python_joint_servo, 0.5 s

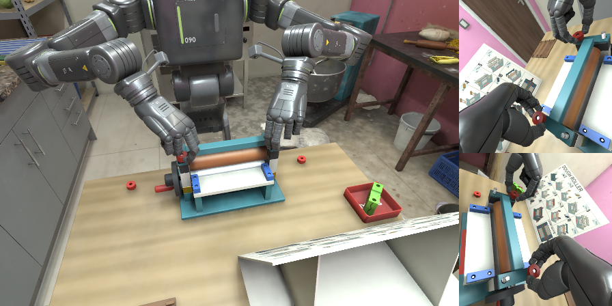R joints 75 43 -68 99 78 -66 3, 511 -124 1060, 0 0 -100, 66 75 0, 18, tips 15 33 123, 24 65 125, 6 67 125, -10 41 59, -21 41 54. L joints 73 38 -66 102 64 -72 24, 516 99 1060, 0 1 -100, -82 58 0, 17, tips 16 -32 124, 23 -65 126, 6 -63 124, -10 -40 61, -21 -39 55. Torso joints 370. Base. Camera 966 -113 1429, -75 17 -64, 23 97 -1
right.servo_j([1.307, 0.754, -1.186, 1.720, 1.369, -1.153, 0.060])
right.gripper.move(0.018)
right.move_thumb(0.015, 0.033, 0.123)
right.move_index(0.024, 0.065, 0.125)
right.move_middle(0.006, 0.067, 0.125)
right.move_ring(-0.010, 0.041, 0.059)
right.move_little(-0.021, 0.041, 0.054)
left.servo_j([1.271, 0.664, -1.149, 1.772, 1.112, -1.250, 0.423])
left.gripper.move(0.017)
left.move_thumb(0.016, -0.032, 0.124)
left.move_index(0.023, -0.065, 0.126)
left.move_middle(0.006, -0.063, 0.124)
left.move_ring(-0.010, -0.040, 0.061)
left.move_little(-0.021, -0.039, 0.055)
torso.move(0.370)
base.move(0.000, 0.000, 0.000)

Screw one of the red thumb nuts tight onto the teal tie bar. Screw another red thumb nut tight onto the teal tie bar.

right.servo_j([1.260, 0.611, -1.157, 1.883, 0.784, -1.620, 1.153])
right.gripper.move(0.002)
right.move_thumb(0.017, 0.045, 0.119)
right.move_index(0.023, 0.058, 0.123)
right.move_middle(0.006, 0.059, 0.122)
right.move_ring(-0.010, 0.042, 0.057)
right.move_little(-0.022, 0.042, 0.051)
left.servo_j([1.296, 0.552, -1.084, 1.353, 1.729, -1.389, -0.816])
left.gripper.move(0.003)
left.move_thumb(0.016, -0.039, 0.122)
left.move_index(0.023, -0.059, 0.124)
left.move_middle(0.006, -0.060, 0.124)
left.move_ring(-0.010, -0.041, 0.057)
left.move_little(-0.021, -0.040, 0.053)
